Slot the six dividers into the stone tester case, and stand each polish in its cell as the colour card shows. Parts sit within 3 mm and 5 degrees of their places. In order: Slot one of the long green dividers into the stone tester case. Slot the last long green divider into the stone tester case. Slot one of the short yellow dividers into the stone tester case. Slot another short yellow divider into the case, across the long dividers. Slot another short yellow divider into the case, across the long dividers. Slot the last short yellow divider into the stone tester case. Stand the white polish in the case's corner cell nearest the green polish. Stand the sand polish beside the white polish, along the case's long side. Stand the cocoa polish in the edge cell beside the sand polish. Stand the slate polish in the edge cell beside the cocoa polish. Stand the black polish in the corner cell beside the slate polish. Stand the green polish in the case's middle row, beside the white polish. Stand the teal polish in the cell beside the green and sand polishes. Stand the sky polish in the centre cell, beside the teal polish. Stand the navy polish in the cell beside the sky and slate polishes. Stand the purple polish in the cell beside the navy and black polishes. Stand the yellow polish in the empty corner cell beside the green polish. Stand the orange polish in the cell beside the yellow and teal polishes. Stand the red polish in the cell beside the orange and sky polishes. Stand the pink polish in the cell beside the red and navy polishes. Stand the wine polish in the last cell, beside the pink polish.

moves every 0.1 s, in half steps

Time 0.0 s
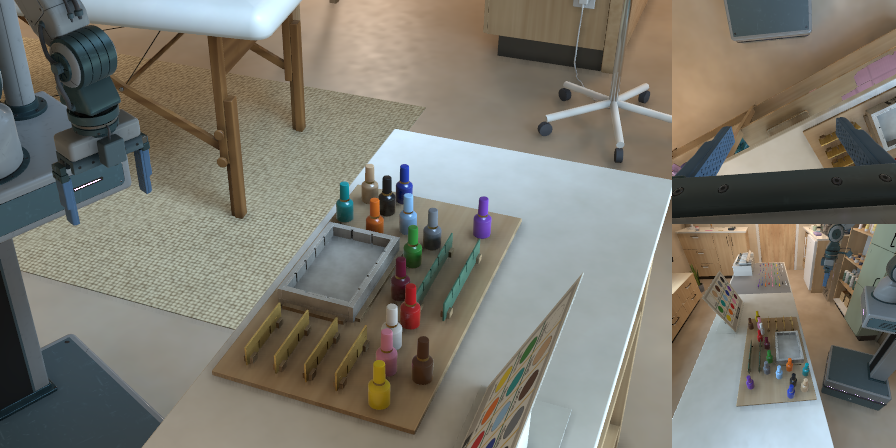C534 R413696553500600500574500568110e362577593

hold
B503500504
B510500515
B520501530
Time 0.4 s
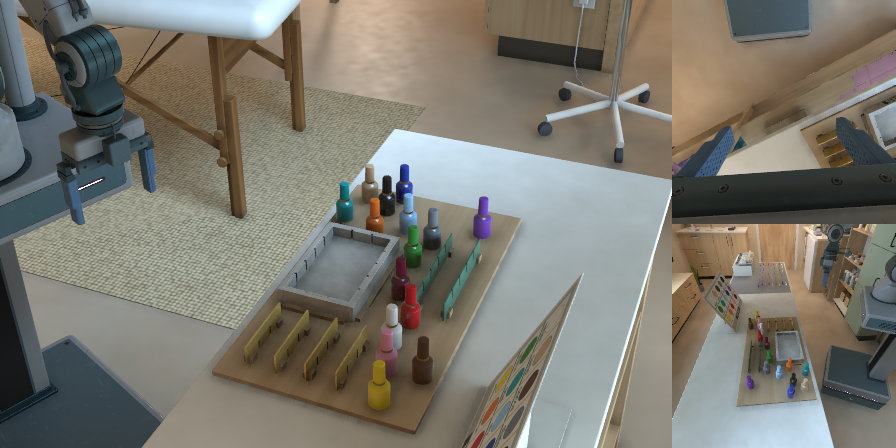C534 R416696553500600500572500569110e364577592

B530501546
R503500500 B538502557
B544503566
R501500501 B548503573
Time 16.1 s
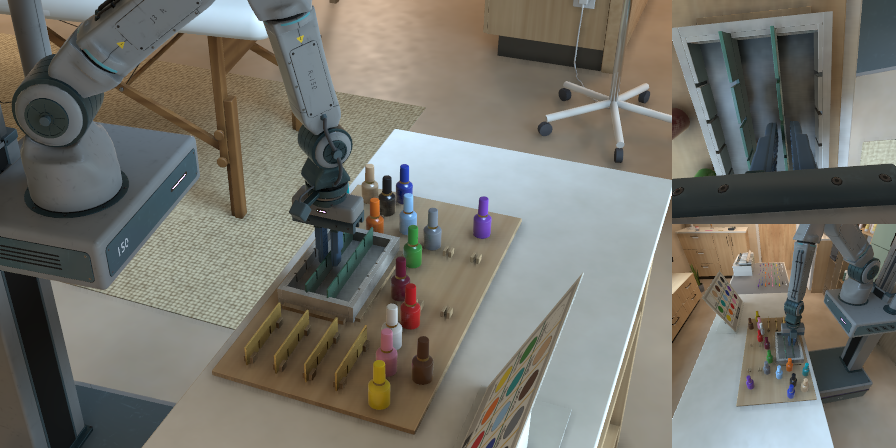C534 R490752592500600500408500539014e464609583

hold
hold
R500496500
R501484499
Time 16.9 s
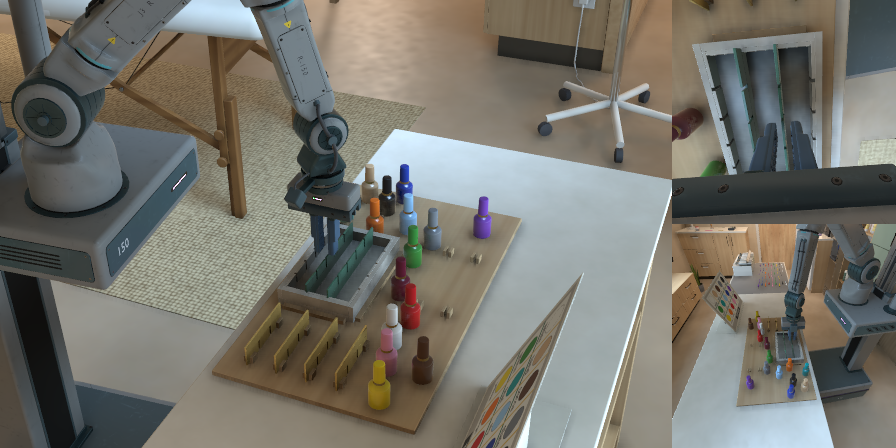C534 R488743589500600500408500539014e458603580

R452486422
R441498404
R437500400
R437500400
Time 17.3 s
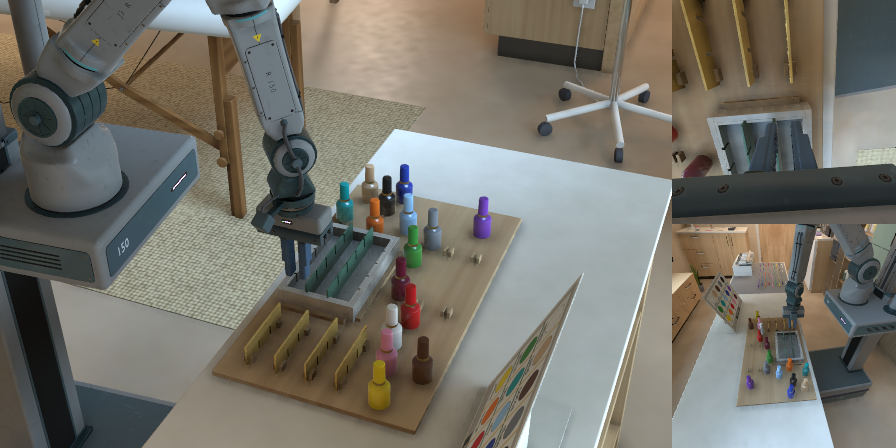C534 R476742569500600500408500539014e452600568

R439500401
R444504410
R452510425499502501500
R468514451
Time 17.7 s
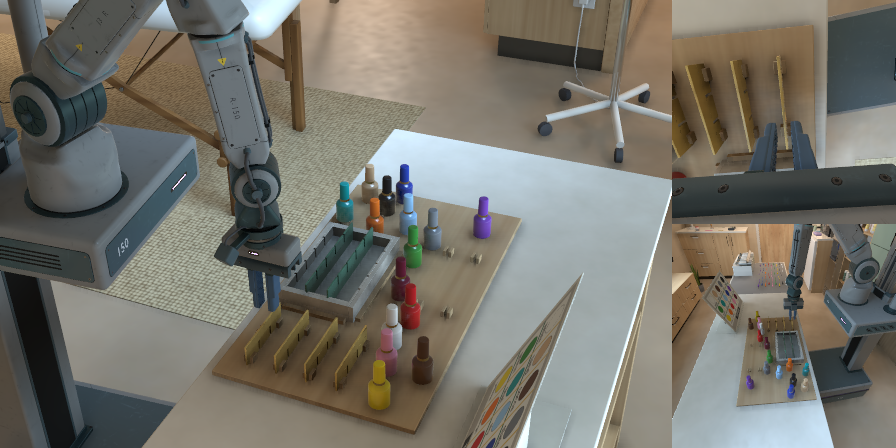C534 R465744551500600500408500540014e445599555

R484516474
R495512491
hold
hold
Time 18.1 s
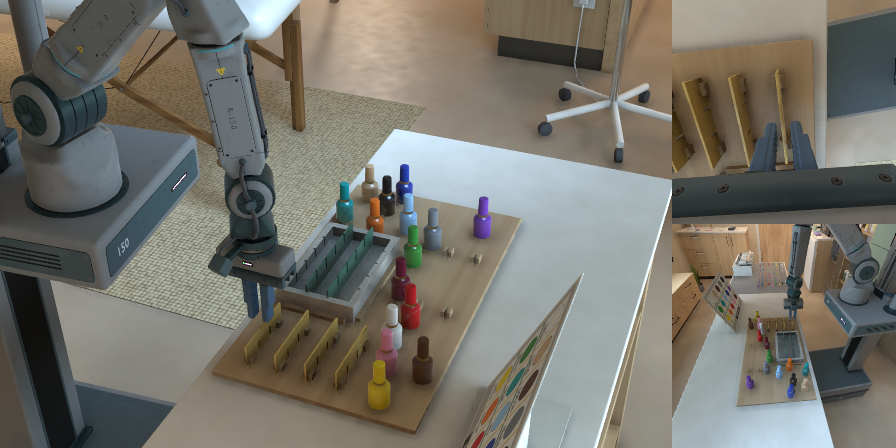C534 R464746550500600500408500540014e446601553

hold
R501514499
R503530497
R504540499
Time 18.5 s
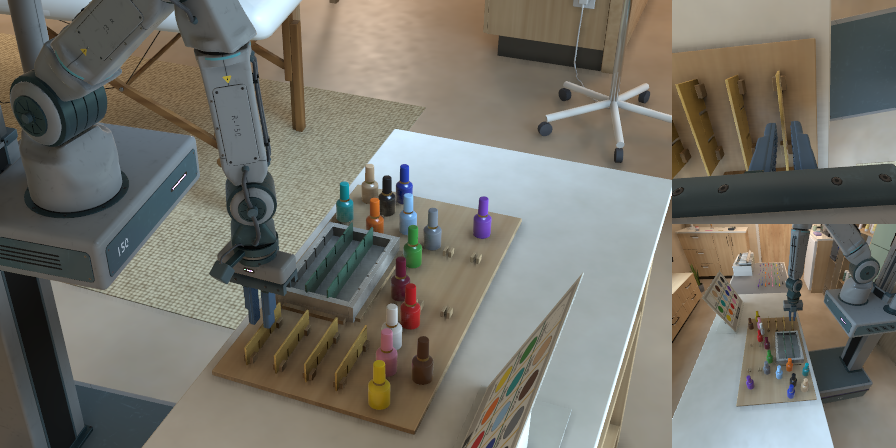C534 R464750549500600500408500540014e449603553

R501536499
R500526500
R500514500499500499486
hold
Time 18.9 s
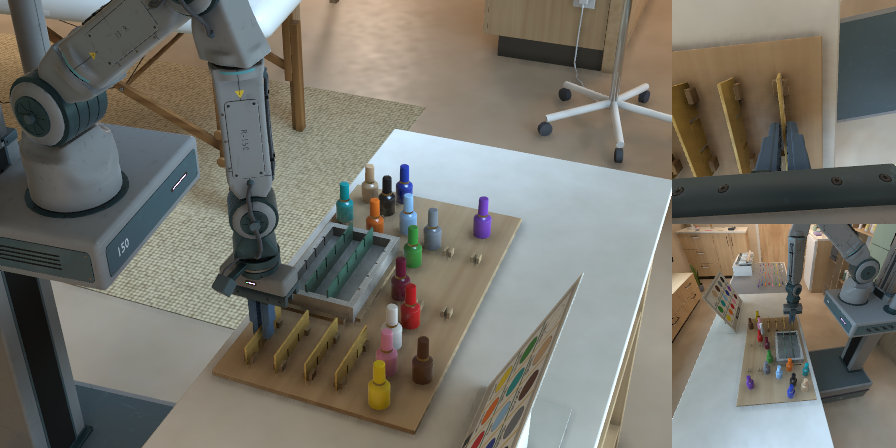C534 R465754549500600500408500540002e454608553

hold
hold
R500498500
R500484500
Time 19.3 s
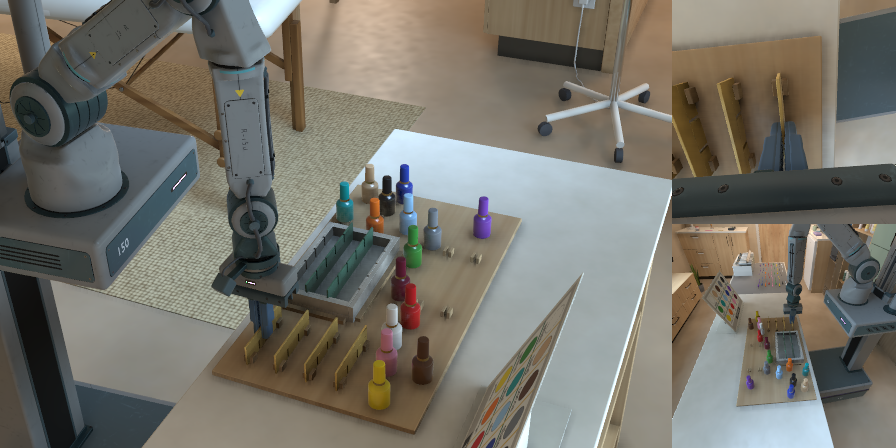C534 R465754549500600500408500540002e455608554

R501466501
R505442509500506500500
R512430519501516501500
R528440542500536500500
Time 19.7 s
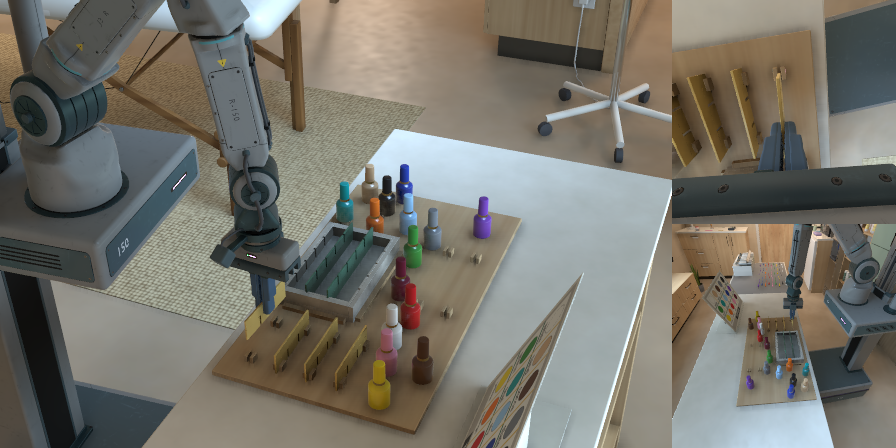C534 R466742552500600499412500548002e445599555

R543464564501554499500
R555484580501564499500
R555492583501566501500
R555494583500568500500
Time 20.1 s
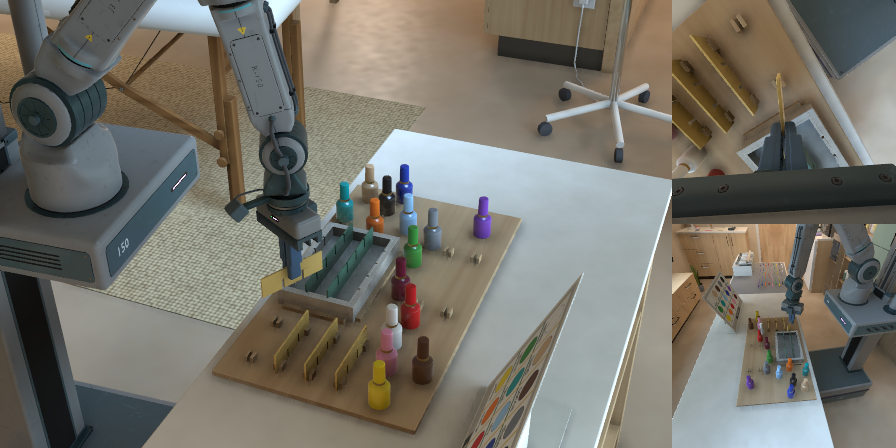C534 R477738568500600500443500582002e448596568

R555496583501568499500
R555496583501568499500
R554496581501568499500
R555498583500568500500
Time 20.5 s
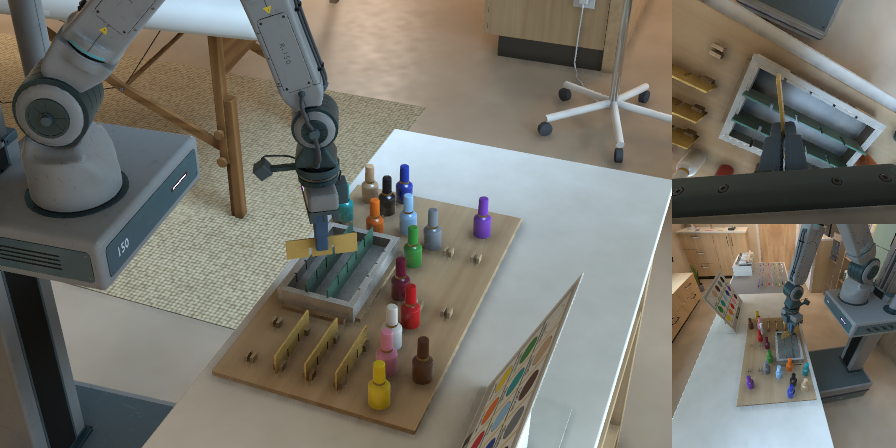C534 R488738586500600500489500599002e453598584

R554500581500566500500
R552504577500564500500
R545510570501558499500
R532516549501542499500
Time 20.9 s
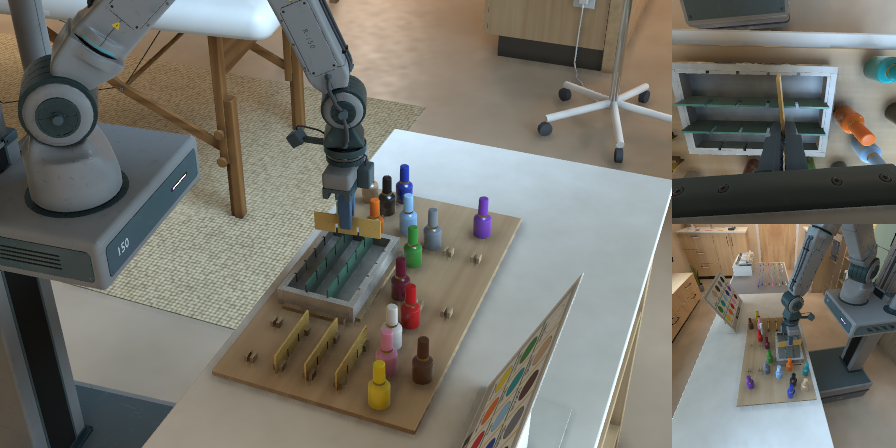C534 R498739601500600500533500594002e456602600

R519518526501524499500
R510510510
R503504503500502500500
hold
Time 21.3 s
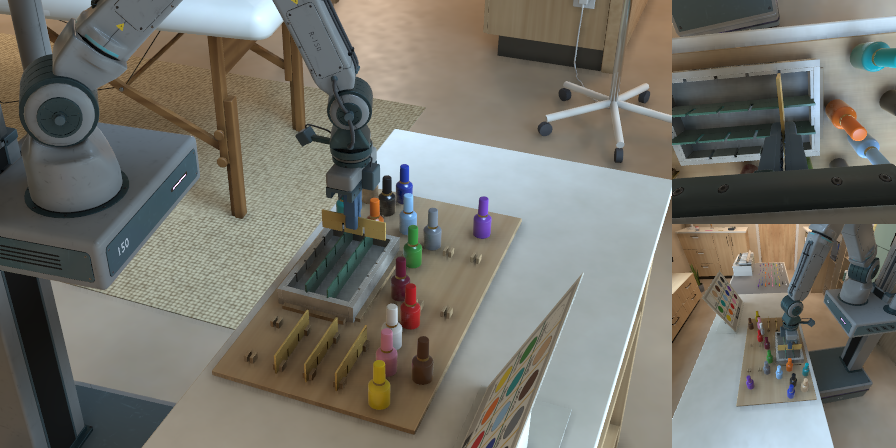C534 R500741604500600500540500592002e458605603

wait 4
R499502499
R497506497
R497516497
R499522499
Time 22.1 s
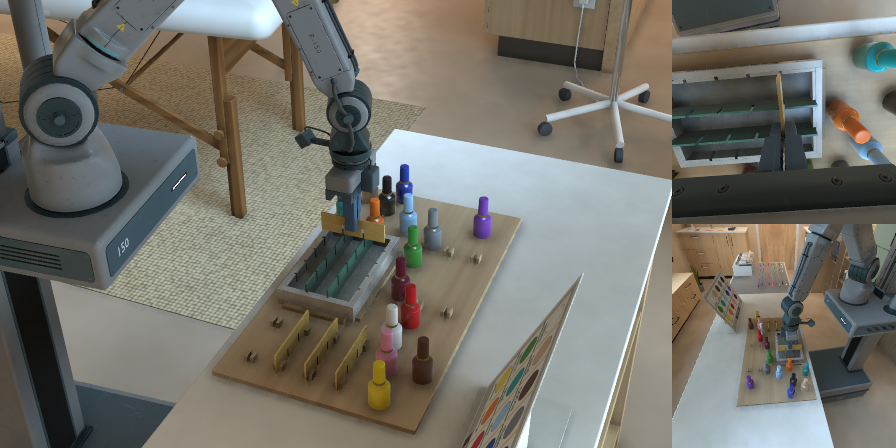C534 R500743603500600500539500592002e459606603

R500526500
R500524500
R500524500
R500526500
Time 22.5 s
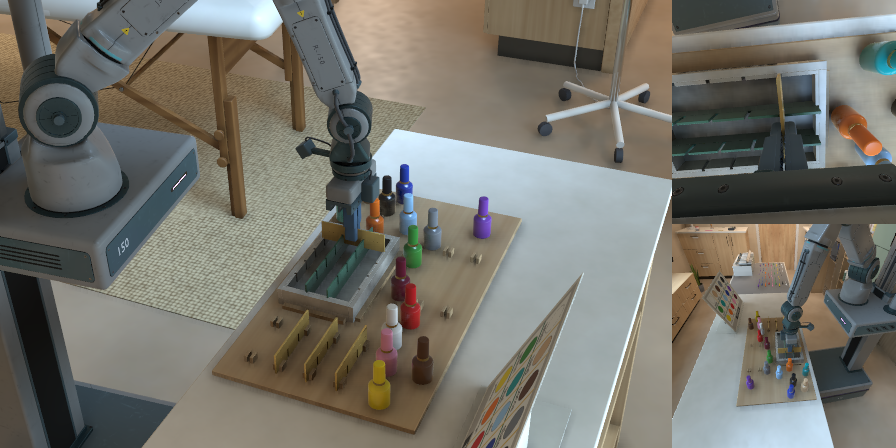C534 R500748603500600500539500592002e462609603

R500524500
R500520500
R499512499
hold
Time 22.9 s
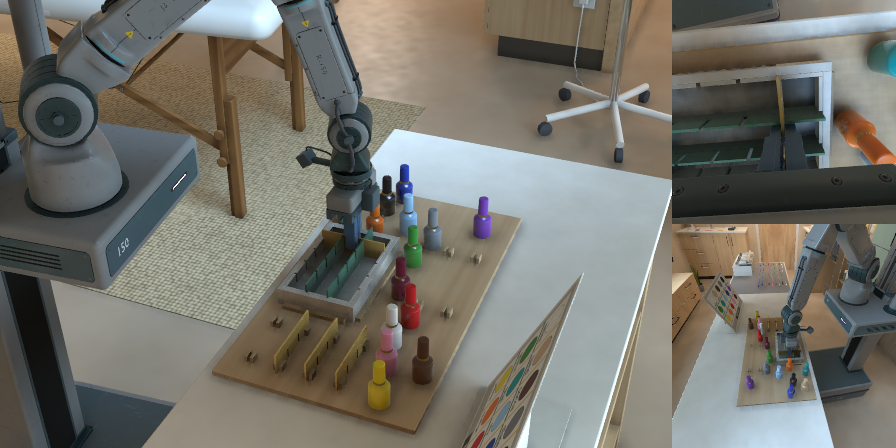C534 R500752603500600500539500592002e465612603

hold
R499504499499500501512
hold
hold
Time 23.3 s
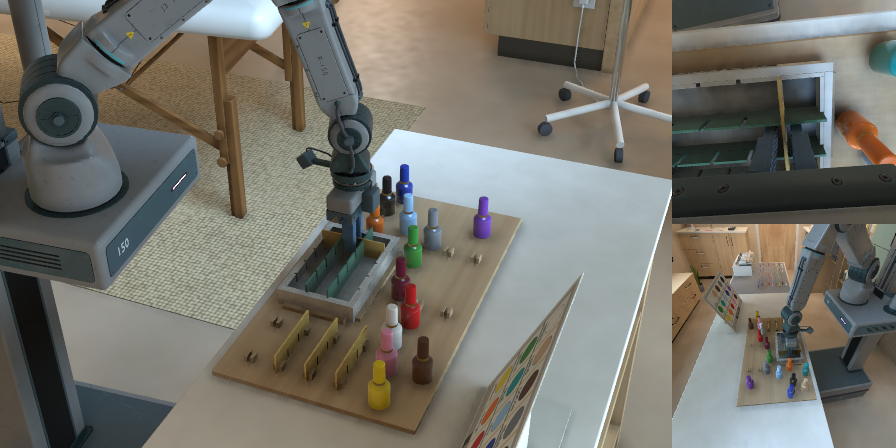C534 R500752603499600500539501592014e465613604

hold
R500490500
R500474500
R499450499
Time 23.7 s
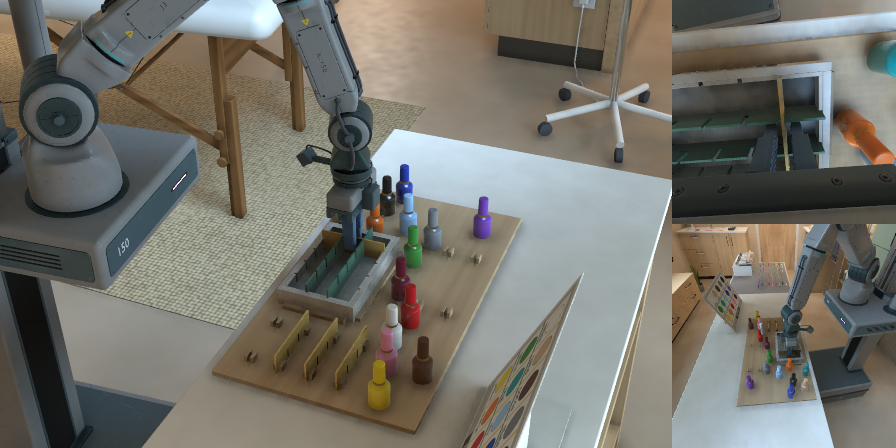C534 R500750603499600499539501592014e464611604

R499426496501498499500
R491430478500484500500
R479456451500464500500
R470486427500446500500
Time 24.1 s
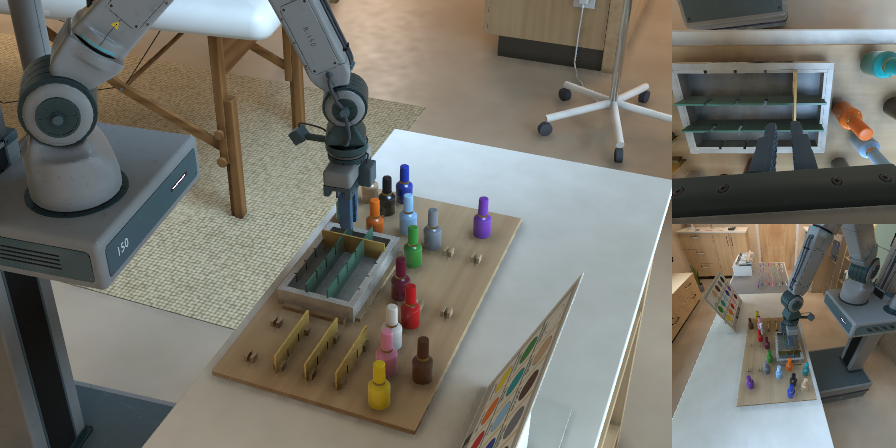C534 R498737599500600500528500596014e456601599

R465502412500434500500
R461508408499430501500
R461510408499430501500
R463510407500428500500
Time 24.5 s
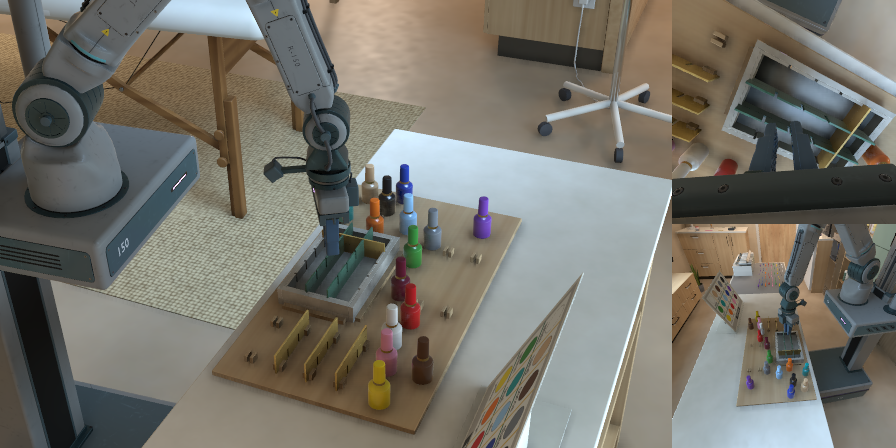C534 R490738580500600499479500598014e454599582

R461512405500428500500
R460512404500430500500
R460512406500430500500
R462514409499430501500
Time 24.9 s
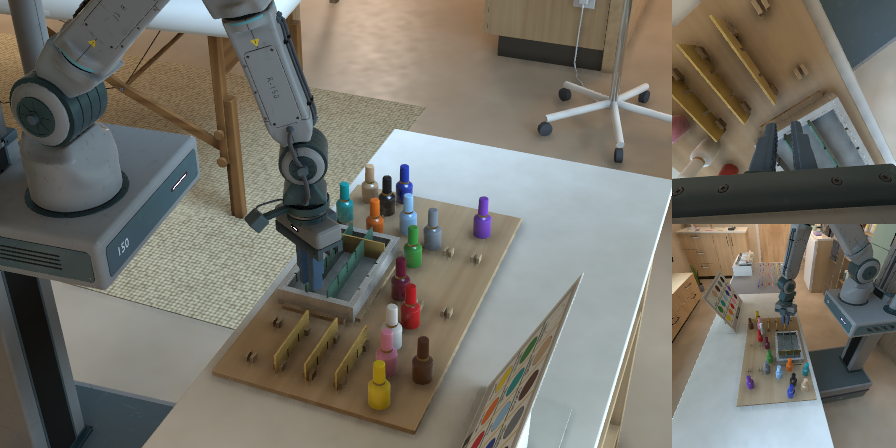C534 R482741560500600500433500574014e450600562

R464518414499432501500
R470520430500446500500
R479520451500466500500
R491514476500482500500
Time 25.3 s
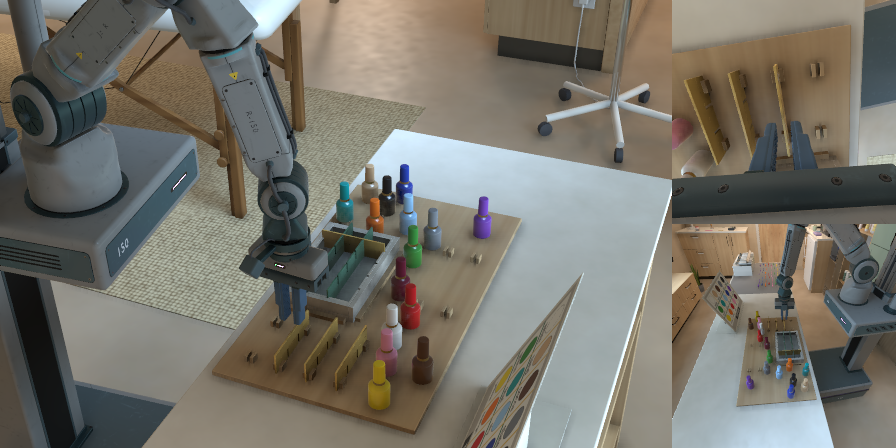C534 R476745545500600501410500543014e446603548

R497506491
R499502499
hold
hold
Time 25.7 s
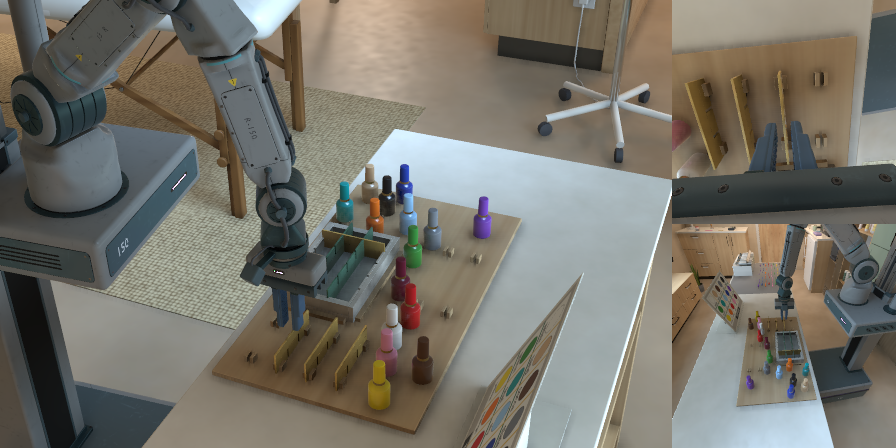C534 R476746544500600500408500540014e446604547

R501514501
R501530501
R501540501
R500538500
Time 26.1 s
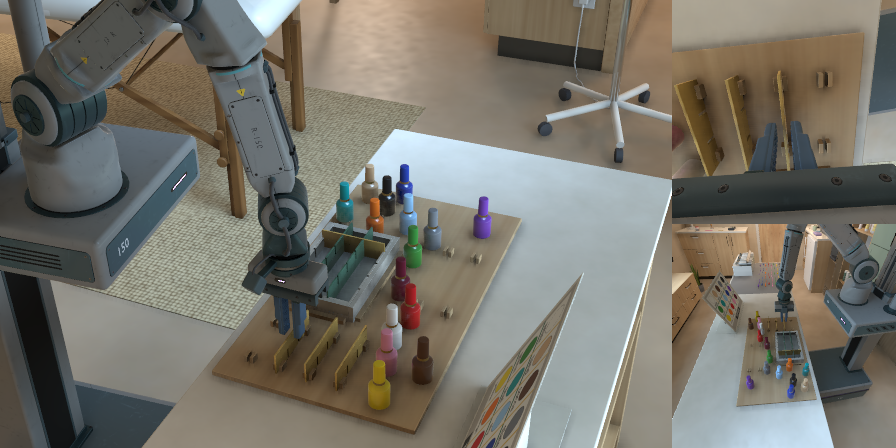C534 R476751544500600500408500540014e450608547

R500526500
R500514500499500499486
hold
hold
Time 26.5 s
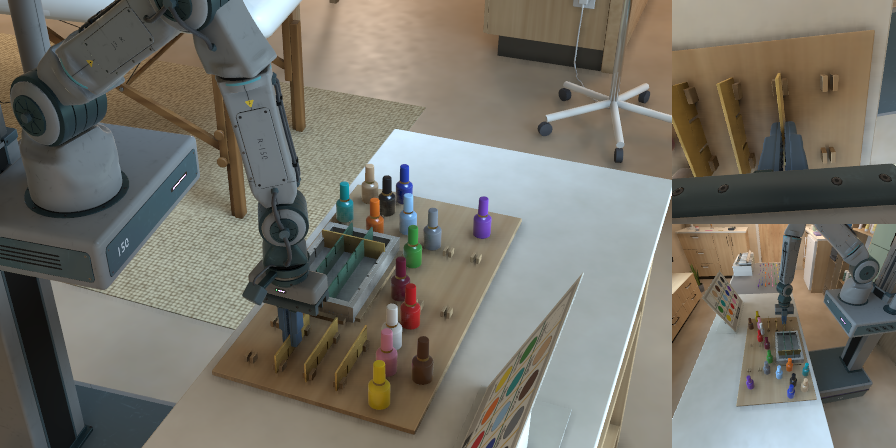C534 R476755544501600500408501540002e453611547

hold
R499498499
R499482499
R500460503500502500500
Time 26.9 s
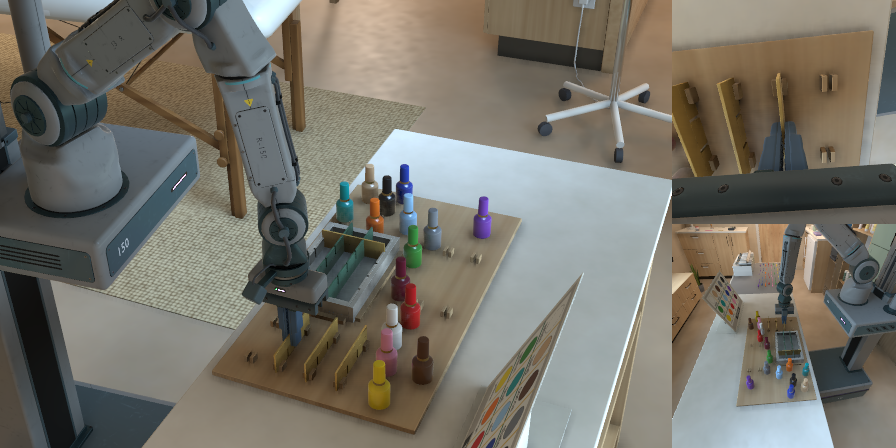C534 R476753544500600500408500540002e452610548

R506436516500512500500
R513424532500528500500
R523442555501548501500
R530470573501564501500
